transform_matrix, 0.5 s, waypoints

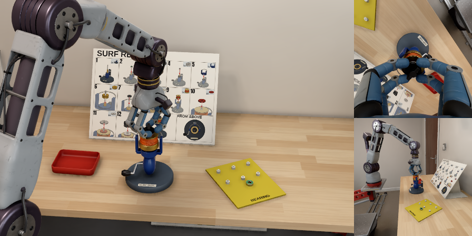R 765 -256 164, 0 1 -100, -73 68 1, 12, tips 19 -14 130, 18 14 131, -18 13 131, -18 -15 131. Camera -517 -414 952, 87 5 -50, 7 -100 1
matrix: -0.680 -0.733 0.001 0.765 -0.733 0.680 0.010 -0.256 -0.008 0.006 -1.000 0.164; gripper: 0.012; thumb: 0.019 -0.014 0.130; index: 0.018 0.014 0.131; middle: -0.018 0.013 0.131; ring: -0.018 -0.015 0.131

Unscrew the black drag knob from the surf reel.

matrix: -0.703 -0.712 0.002 0.765 -0.712 0.703 0.009 -0.256 -0.008 0.005 -1.000 0.164; gripper: 0.027; thumb: 0.019 -0.020 0.131; index: 0.018 0.022 0.130; middle: -0.018 0.022 0.130; ring: -0.018 -0.021 0.131
